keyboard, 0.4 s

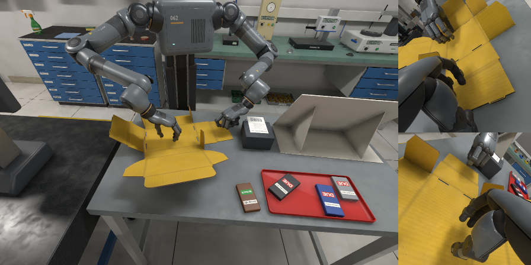R -120 542 593, 1 100 0, 100 -1 5, 40, tips 17 19 124, 26 75 125, 6 75 125, -15 76 121. L 148 561 674, -8 100 -3, 92 9 39, 28, tips 17 -16 108, 27 -77 109, 6 -44 75, -13 -41 67. Base. Camera 584, 2 66 75, 100 -3 0

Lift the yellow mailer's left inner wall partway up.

R> d1 f7 L> d1
